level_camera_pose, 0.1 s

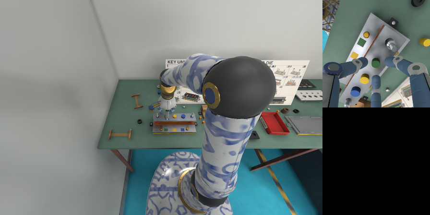R 28 568 395, -1 100 -1, -3 1 100, 36, tips 0 -26 146, 23 13 147, -23 13 147. Base. Camera 687, 0 79 61, 100 0 0
R507642349499600499497501600036t500500500i500500500m500500500 B500500500

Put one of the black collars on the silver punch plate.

R505634349499600499497501600043t500496501i503502500m496502500
